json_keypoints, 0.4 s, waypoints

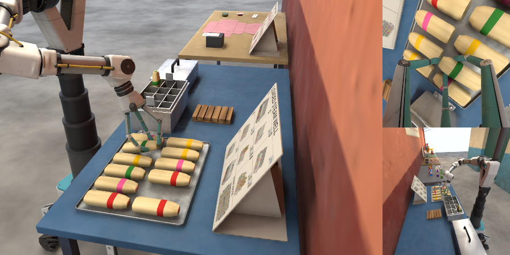R 507 -159 49, 36 9 -93, -90 -23 -38, 44, tips 0 -25 197, 27 13 199, -27 12 199. Base. Camera 1107 -1009 689, -41 77 -49, 89 46 -1
{"arm": {"points": [463.4, -170.6, 160.7, 535.8, -152.0, 61.5, 478.2, -166.6, 37.4], "thumb": [0.0, -25.4, 197.4], "index": [27.1, 12.5, 198.6], "middle": [-27.4, 12.5, 198.7]}, "base": [0.0, 0.0, 0.000]}

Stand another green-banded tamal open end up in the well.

{"arm": {"points": [443.6, -175.4, 218.5, 497.8, -161.6, 109.5, 452.1, -173.3, 96.3], "thumb": [0.0, -25.3, 197.3], "index": [18.7, 11.1, 196.6], "middle": [-19.0, 11.2, 196.5]}, "base": [0.1, 0.1, 0.000]}
